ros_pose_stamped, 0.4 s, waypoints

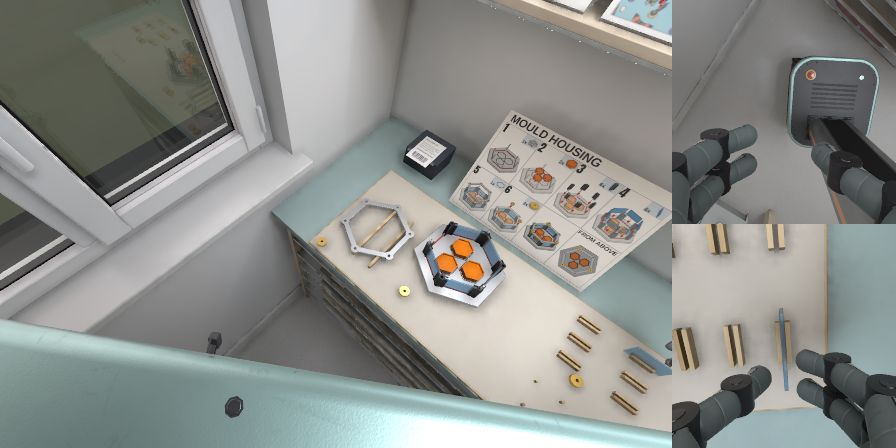R 334 -685 104, 1 0 -100, 80 -60 1, 17, tips 0 -18 145, 12 17 146, -12 17 146. L 130 239 107, 0 0 -100, 0 -100 0, 38, tips 0 28 146, 12 -27 147, -12 -27 147. Base. Camera 117 7 826, 51 8 -86, 15 -99 0
right_pose: {position: {x: 0.3341, y: -0.6849, z: 0.1043}, orientation: {x: 0.893, y: 0.450, z: 0.004, w: 0.002}}
right_gripper: {position: 0.0171}
right_thumb: {thumb_x: 0.0000, thumb_y: -0.0177, thumb_z: 0.1449}
right_index: {index_x: 0.0115, index_y: 0.0166, index_z: 0.1462}
right_middle: {middle_x: -0.0115, middle_y: 0.0166, middle_z: 0.1464}
left_pose: {position: {x: 0.1304, y: 0.2391, z: 0.1070}, orientation: {x: -1.000, y: 0.000, z: 0.000, w: 0.001}}
left_gripper: {position: 0.0383}
left_thumb: {thumb_x: 0.0000, thumb_y: 0.0284, thumb_z: 0.1457}
left_index: {index_x: 0.0115, index_y: -0.0270, index_z: 0.1466}
left_middle: {middle_x: -0.0115, middle_y: -0.0270, middle_z: 0.1466}
base: {forward: 0.0000, left: 0.0000, turn_left: 0.000}

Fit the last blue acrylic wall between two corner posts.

right_pose: {position: {x: 0.3353, y: -0.6850, z: 0.0532}, orientation: {x: 0.890, y: 0.455, z: 0.001, w: 0.000}}
right_gripper: {position: 0.0173}
right_thumb: {thumb_x: 0.0000, thumb_y: -0.0178, thumb_z: 0.1449}
right_index: {index_x: 0.0115, index_y: 0.0167, index_z: 0.1462}
right_middle: {middle_x: -0.0115, middle_y: 0.0167, middle_z: 0.1463}
left_pose: {position: {x: 0.1311, y: 0.2395, z: 0.1068}, orientation: {x: -1.000, y: 0.000, z: 0.000, w: 0.001}}
left_thumb: {thumb_x: 0.0000, thumb_y: 0.0282, thumb_z: 0.1456}
left_index: {index_x: 0.0115, index_y: -0.0268, index_z: 0.1470}
left_middle: {middle_x: -0.0115, middle_y: -0.0268, middle_z: 0.1470}
